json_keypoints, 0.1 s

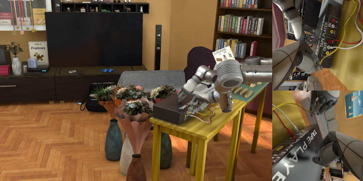R 796 117 111, 57 3 -82, -6 100 0, 7, tips 16 34 134, 17 67 135, 7 47 81, -11 43 71. L 662 227 101, 47 40 -79, -80 56 -19, 0, tips 17 -40 135, 18 -61 136, 7 -49 68, -11 -47 60. Base. Camera 9 1738 795, 54 -77 -33, -82 -58 1
{"right": {"points": [727.9, 112.6, 209.7, 797.2, 103.2, 111.2, 795.6, 129.8, 111.2], "thumb": [15.9, 34.3, 134.2], "index": [16.9, 66.8, 135.2], "middle": [6.8, 47.4, 80.8], "ring": [-10.8, 43.4, 71.0]}, "left": {"points": [606.0, 178.5, 195.8, 653.8, 232.3, 99.2, 669.9, 221.0, 103.0], "thumb": [16.7, -39.5, 134.8], "index": [17.7, -60.5, 136.4], "middle": [7.3, -49.1, 67.6], "ring": [-10.8, -46.5, 59.8]}, "base": [0.0, 0.0, 0.000]}

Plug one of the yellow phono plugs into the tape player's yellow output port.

{"right": {"points": [728.4, 112.4, 209.2, 797.5, 103.1, 110.7, 796.0, 129.4, 110.7], "thumb": [15.6, 34.3, 134.1], "index": [16.8, 67.3, 135.3], "middle": [6.7, 47.2, 80.0], "ring": [-10.8, 43.5, 71.1]}, "left": {"points": [591.0, 180.4, 190.1, 645.4, 226.6, 93.2, 659.5, 212.9, 96.6], "thumb": [21.7, -76.5, 116.8], "index": [24.7, -23.9, 115.7], "middle": [7.3, -48.8, 68.0], "ring": [-10.8, -46.9, 59.9]}}
